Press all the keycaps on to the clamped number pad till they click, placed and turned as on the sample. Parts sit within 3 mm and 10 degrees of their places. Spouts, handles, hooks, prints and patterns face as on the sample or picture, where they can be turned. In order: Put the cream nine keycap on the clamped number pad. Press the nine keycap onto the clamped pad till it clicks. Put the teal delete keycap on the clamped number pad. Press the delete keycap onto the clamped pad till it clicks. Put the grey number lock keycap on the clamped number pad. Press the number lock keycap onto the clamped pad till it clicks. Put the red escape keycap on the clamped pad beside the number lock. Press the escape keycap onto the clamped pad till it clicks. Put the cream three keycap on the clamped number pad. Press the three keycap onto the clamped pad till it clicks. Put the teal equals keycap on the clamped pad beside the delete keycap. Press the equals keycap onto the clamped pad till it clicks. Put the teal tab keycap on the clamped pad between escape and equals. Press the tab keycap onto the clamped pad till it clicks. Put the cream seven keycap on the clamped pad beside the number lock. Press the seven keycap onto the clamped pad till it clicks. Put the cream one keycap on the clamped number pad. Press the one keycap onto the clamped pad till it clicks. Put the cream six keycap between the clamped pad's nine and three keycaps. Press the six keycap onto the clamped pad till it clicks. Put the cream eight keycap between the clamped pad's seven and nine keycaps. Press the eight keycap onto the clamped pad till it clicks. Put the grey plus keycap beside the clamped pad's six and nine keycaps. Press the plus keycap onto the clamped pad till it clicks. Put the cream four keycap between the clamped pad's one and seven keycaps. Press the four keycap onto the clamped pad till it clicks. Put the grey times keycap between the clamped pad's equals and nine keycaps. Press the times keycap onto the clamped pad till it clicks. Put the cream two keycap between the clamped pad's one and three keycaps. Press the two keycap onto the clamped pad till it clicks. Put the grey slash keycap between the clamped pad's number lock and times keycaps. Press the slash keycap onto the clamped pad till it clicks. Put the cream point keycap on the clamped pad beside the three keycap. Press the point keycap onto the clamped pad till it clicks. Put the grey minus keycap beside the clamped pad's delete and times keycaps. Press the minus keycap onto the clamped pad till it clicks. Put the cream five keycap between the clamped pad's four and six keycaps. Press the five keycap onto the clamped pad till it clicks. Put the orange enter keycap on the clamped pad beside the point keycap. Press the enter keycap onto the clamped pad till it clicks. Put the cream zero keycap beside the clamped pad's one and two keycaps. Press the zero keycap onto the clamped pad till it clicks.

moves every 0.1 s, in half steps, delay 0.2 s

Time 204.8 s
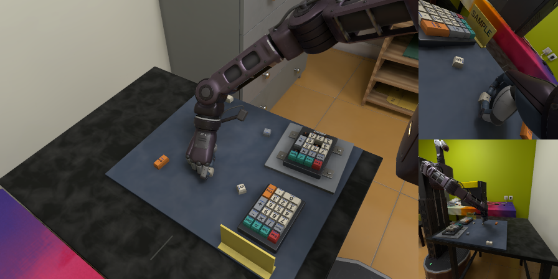C547 R488660374500600500468500405007t514524591i515551592m505537558r492535551l482533547e546577398

R547476495524532489500
R546482497518532488500
R544484498516532488500
R545484502516534488500e460422488
R551484506511536488500e492452503
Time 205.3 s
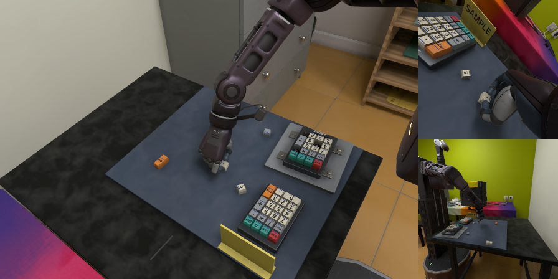C547 R498654375510598517447519417007t514524591i515551592m505537558r492535551l482533547e545559406

R555486505507538489500e539488530
R555486508505540491500e576520547
R554486510505540493500e591534547
R571482518503552498500e627542550
R594476528500570503500e660538547
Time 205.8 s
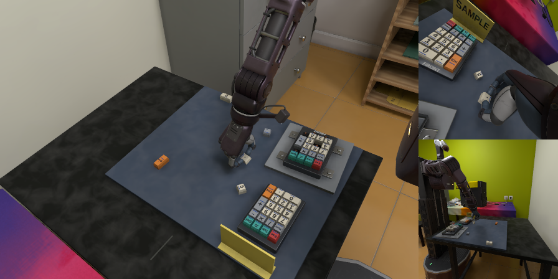C547 R512650376525595520426532440007t514524591i515551592m505537558r492535551l482533547e549550410

R606474541499580508500e678524535
R607476545498580514500
R600486546499574518500
R589496544501566520500
R576504541505558522500
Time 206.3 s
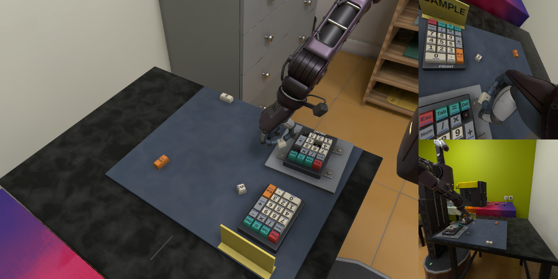C547 R535645385527596502404528494007t514524591i515551592m505537558r492535551l482533547e589557420

R565508537507550522500
R551510531508540519500
R537512524508530517500
R525514516507520512500
R515514509505512509500
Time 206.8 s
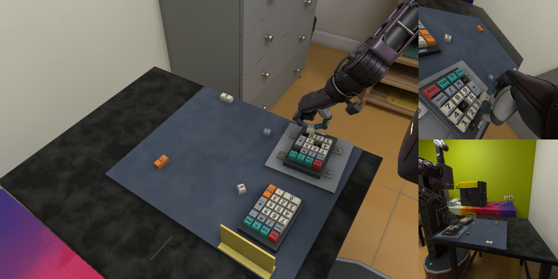C547 R554645395507600497410508542007t514524591i515551592m505537558r492535551l482533547e616557415

R505508503
R500504500501502502500
Ri501496498
hold
hold
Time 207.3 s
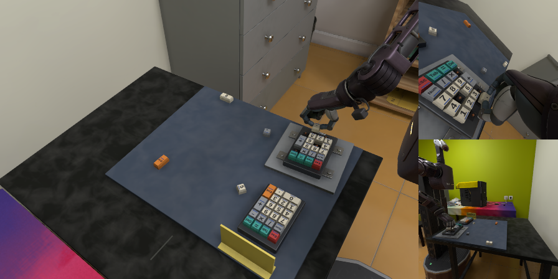C547 R557648398500600500414500552007t514524591i515551592m505537558r492535551l482533547e619558413

hold
hold
hold
R499510498500506500500
R498520501500512500500t500500499i500497498
R498520501500510500500
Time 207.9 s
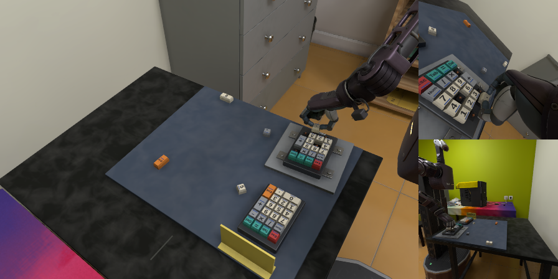C547 R557648398500600500414500552007t514524591i516551592m505537558r492535551l482533547e619558413

R498514501
R499508498502502499500
Rm500500501
Rt500501500i500499500
Rr500500501
